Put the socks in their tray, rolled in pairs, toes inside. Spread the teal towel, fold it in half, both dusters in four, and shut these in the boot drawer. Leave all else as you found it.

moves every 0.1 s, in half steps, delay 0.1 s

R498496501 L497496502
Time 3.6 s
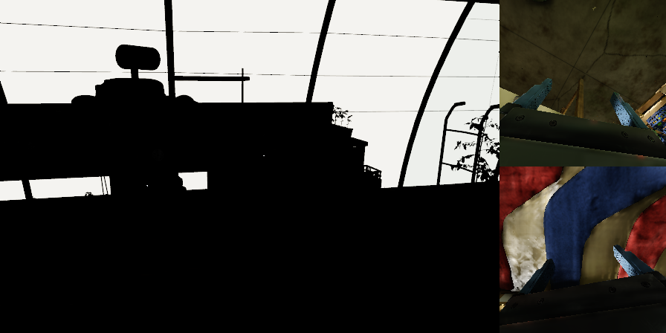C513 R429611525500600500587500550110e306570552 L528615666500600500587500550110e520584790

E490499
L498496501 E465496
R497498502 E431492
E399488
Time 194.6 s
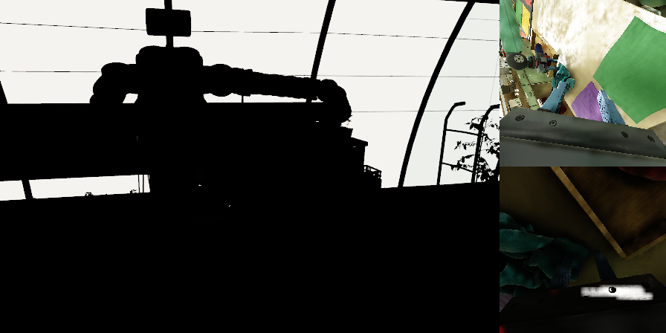C513 R473618486506600499403506522042e358550548 L551566561441571462560570538058e595508707

R498512502
R497512503
R496510501
R498508502
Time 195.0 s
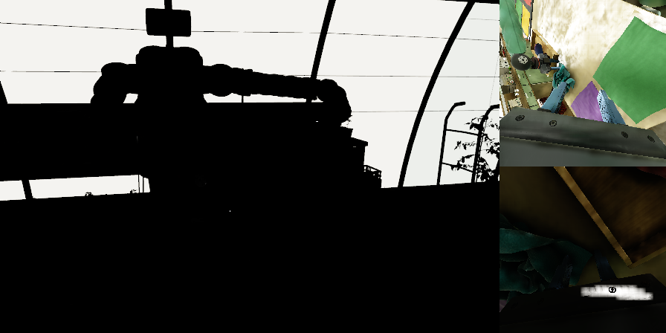C513 R473621486506600499402506520042e359551549 L551566561441571462560570538058e595508707

R498504502
hold
hold
hold
R500500502500500500495
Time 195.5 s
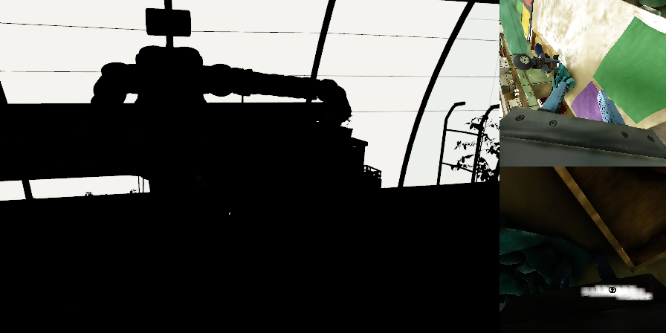C513 R473622486506600499402506520041e359552549 L551566561441571462560570538058e595508707

R502500500500500500490
R504500501500500498500
R503500503500500498495
R504502501
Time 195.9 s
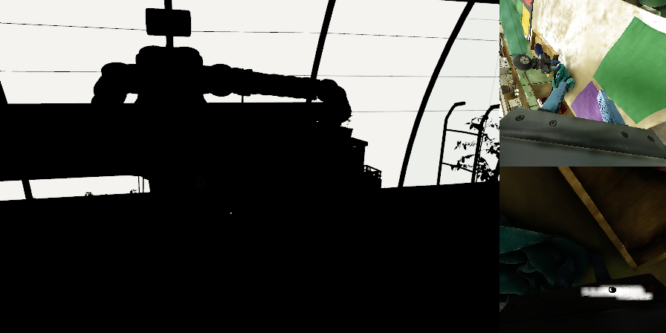C513 R474622485507600499402507520026e360552550 L551566561441571462560570538058e595508707

R504500501498500498495
R504500501
R503502503499500496494
R506500501
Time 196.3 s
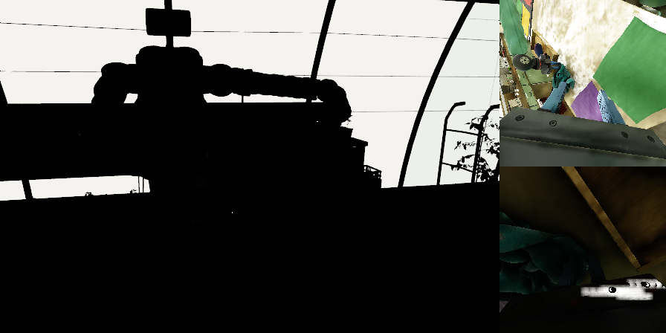C513 R475622485509600498402509520015e360553550 L551566561441571462560570538058e595508707

R504500501499500496492
R508502500501500496492
R508502500500500498500
hold
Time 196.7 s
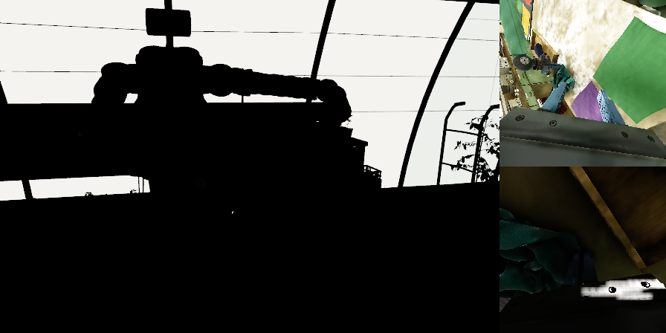C513 R477622485511599498403511520006e361553550 L551566561441571462560570538058e595508707

hold
hold
R502494502502502500500
R502484502503504503500
R504476501503504503500
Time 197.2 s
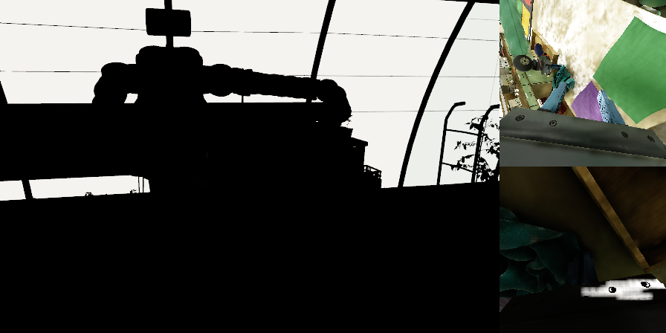C513 R477622485511599499403511521006e363552550 L551566561441571462560570538058e595508707

R504470501503504503500e535480498
R504466501505504503500e537476498
R504462499505504503500
R506460499503504503500
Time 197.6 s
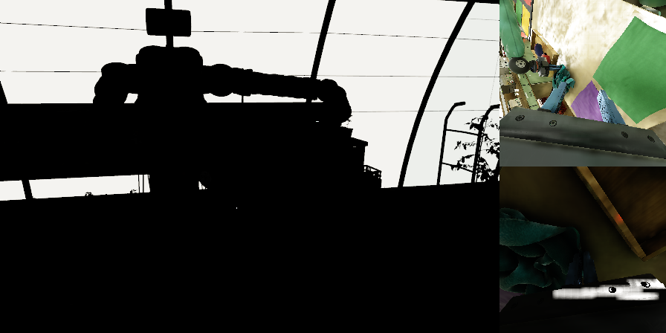C513 R479617485509600501403508523005e365549549 L551566561441571462560570538058e595508707

R506460499503506503500
R510456500508508502500
R512450501510510500500
R514444501511512498500
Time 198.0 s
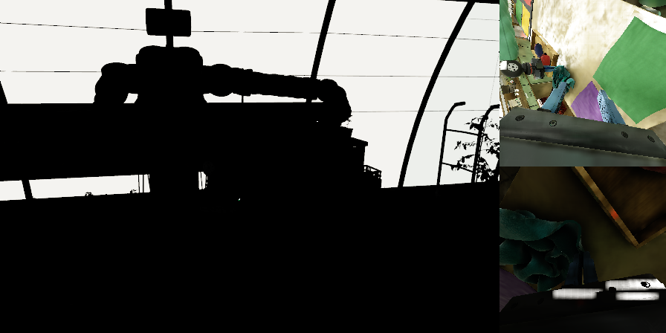C513 R481609484507600505404505528005e368545548 L551566561441571462560570538058e595508707

R515442499511514498500
R516438500513514497500
R516434500513512499500
R518428500511512498500
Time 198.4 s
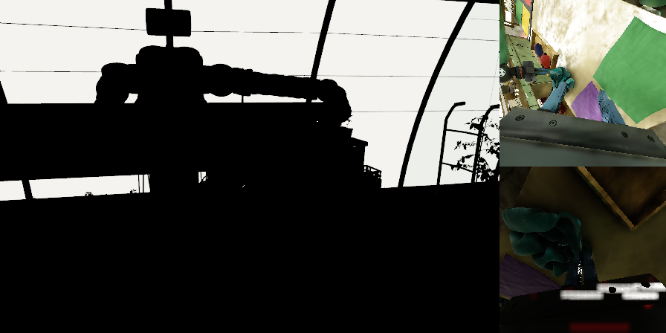C513 R484598484509599513407503537005e373540547 L551566561441571462560570538058e595508707

R518428502511512498500e553458502
R516428504511514498500e549458501
R514428503511514496500e547462502
R513428507512514494500
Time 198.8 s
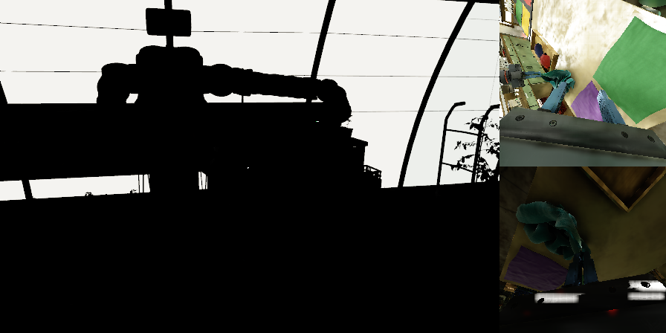C513 R489581483512597521412501547005e379531546 L551566561441571462560570538058e595508707

R512426509512516492500
R511424513512518492500
R513420515512516490500
R513418517510516490500
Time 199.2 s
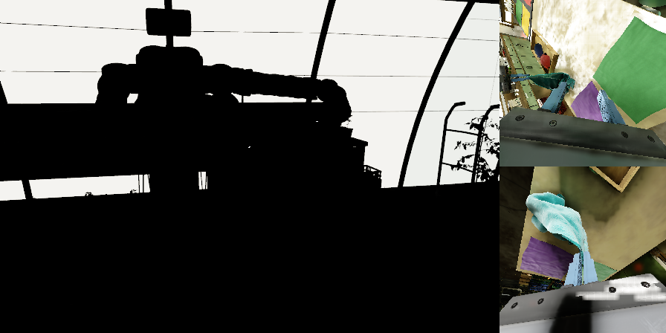C513 R492568485518595527417500556005e379529545 L551566561441571462560570538058e595507707

R511418517510518490500
R508416518512518490500e515472497
R506418520512516490500
R501422521510516492500
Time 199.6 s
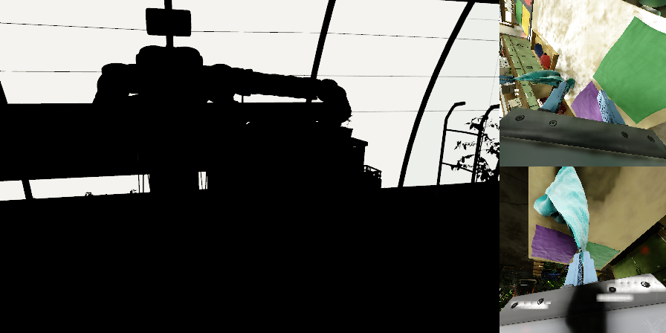C513 R495549488529590532426501567005e376524544 L551566561441571462560570538058e595508707

R501424523510518490500
R499426524511516488500
R493424529511516488500
R490424537509516488500
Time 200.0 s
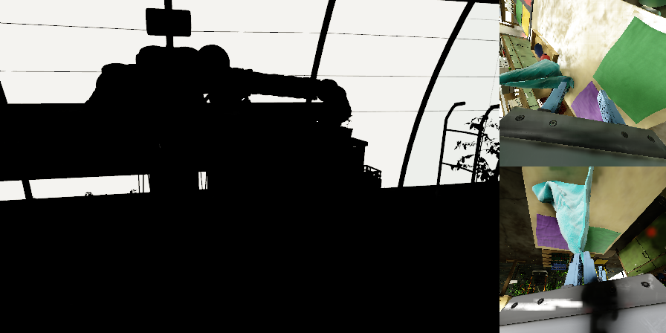C513 R495534493540585534435500576005e372525543 L551566561441571462560570538058e595508707

R487430540507516489500
R489450528506510493500e492496498
R493478513503504497500e506492499
hold
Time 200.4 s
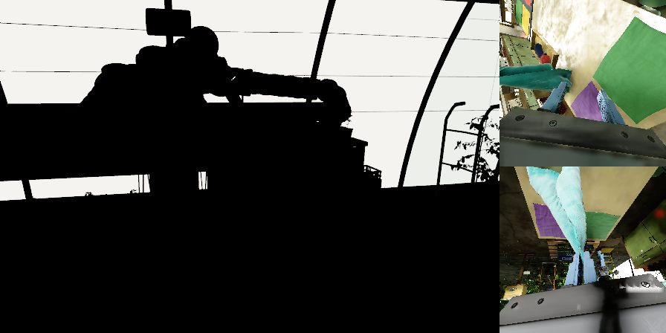C513 R494522499548581533442501581005e367526542 L550566561441571462560570538058e595508707

hold
hold
R498496502
hold
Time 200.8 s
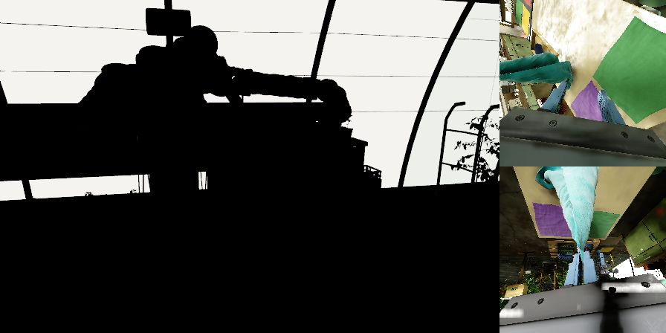C513 R494522499548581534442501582005e367526542 L551566561441571462560570538058e595507707

hold
R488468524503506495500
R482440545507514489500
R477430554507516487500
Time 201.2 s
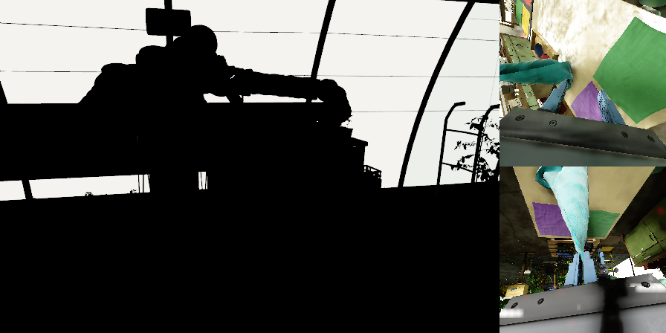C513 R493520500550580533443501583005e365527542 L551566561441571462560570538058e595507707

R477434556509516488500
R477444554509516488500
R477452548508516490500
R474464543506514491500
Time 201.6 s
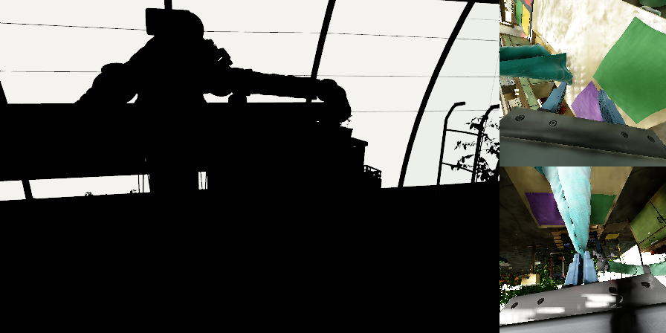C513 R489507512561573531454501589005e357531542 L550566561441571462560570538058e595507707

R470468542504510493500
R462470543503508495500
R458472542503506497500
R450472542501508496500e463506500
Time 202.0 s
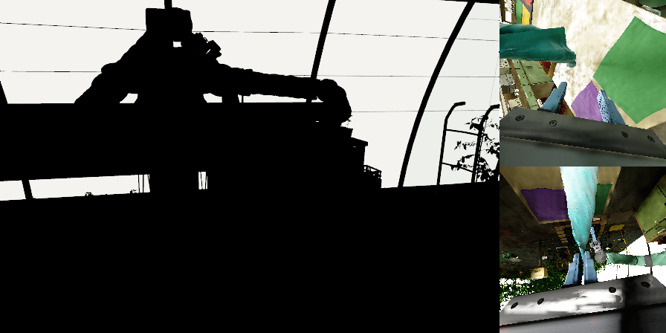C513 R482500521567569527463500593005e348536542 L551566561441571462560570538058e595508707

R448474540501508496500
R447476535501506496500
R445480533503506497500
R446484529503508497500
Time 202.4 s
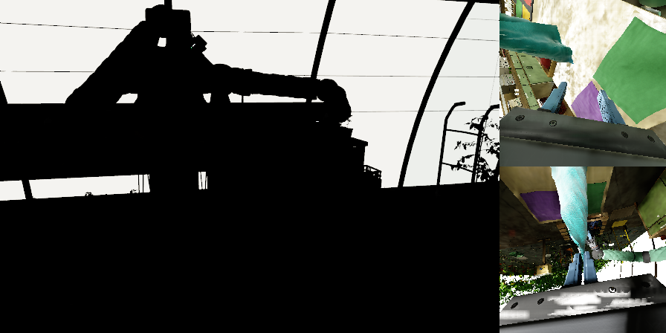C513 R473496528570567524467501595005e340537543 L550566561441571462560570538058e595508707

R447486525503508497500
R449488519501506496500
R452490514501506496500
R455494510
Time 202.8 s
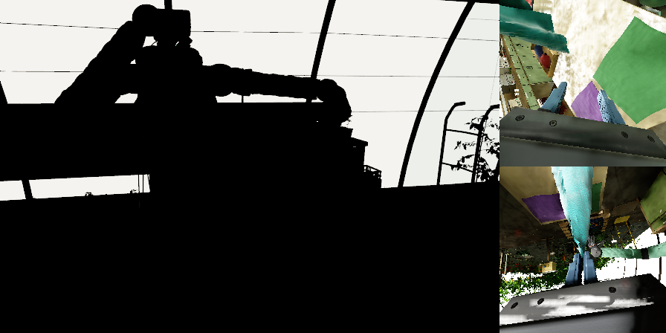C513 R462493533573565521473500596005e330540544 L551566561441571462560570538058e595508707

R455496508500502498500
R456496506500502500500
R456496504500502500500
R456498502
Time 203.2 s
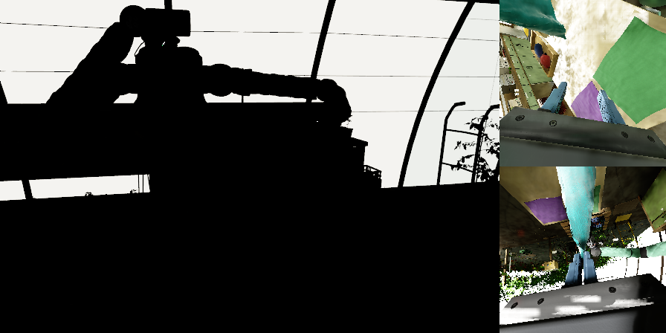C513 R452493535574564519476500597005e320542546 L551566561441571462560570538058e595508707

R458498503
R456496502500502500500
R457496500
R457498500500502500500
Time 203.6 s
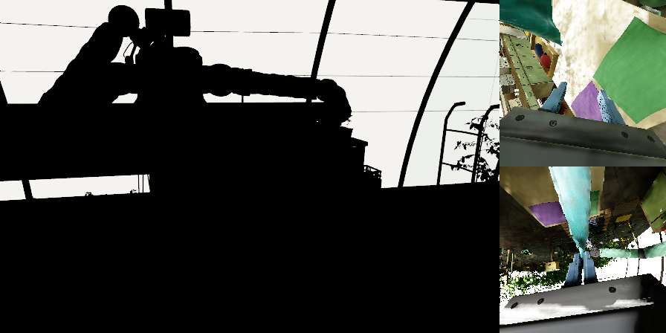C513 R444493535574564518477500597005e313544548 L551566561441571462560570538058e595508707

R459498499
R458496497
R460496495500502500500
R474498498
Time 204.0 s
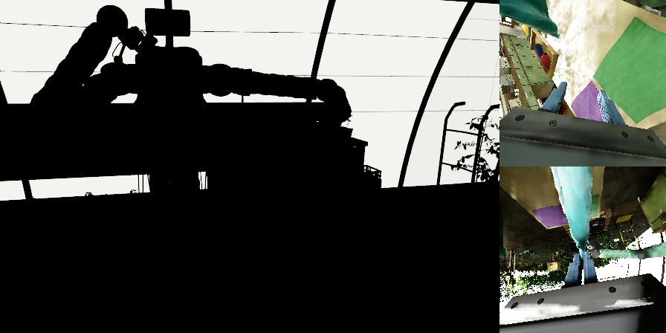C513 R435493534575564517477500597005e306544550 L551566561441571462560570538058e595508707

hold
hold
hold
hold
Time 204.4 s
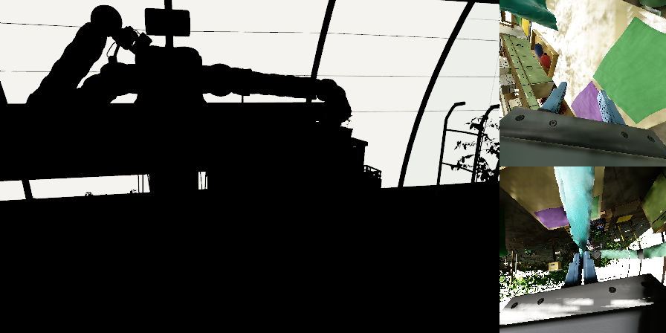C513 R433493534575564517478500598005e306544550 L551566561441571462560570538058e595508707

hold
R494498501
hold
hold
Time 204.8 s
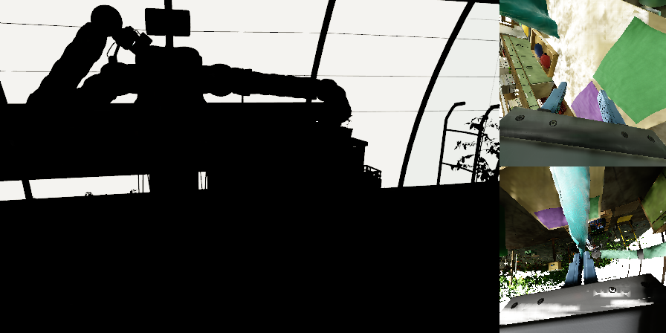C513 R433493533575565517478500598005e305544551 L551566561441571462560570538058e595508707

R497496503
hold
hold
hold
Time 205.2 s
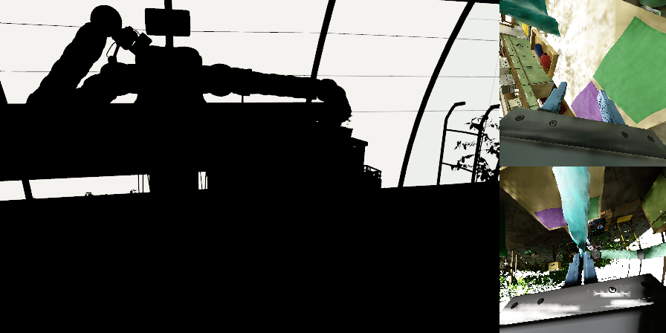C513 R433493533575565517478500598005e305544550 L551566561441571462560570538058e595508707

hold
hold
hold
hold
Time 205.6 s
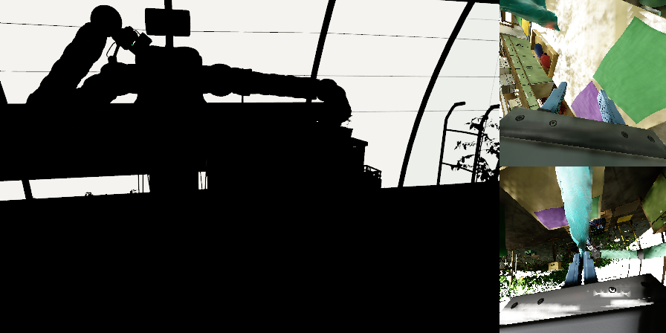C513 R433493533575565517478500598005e305544550 L551566561441571462560570538058e595508707

hold
hold
hold
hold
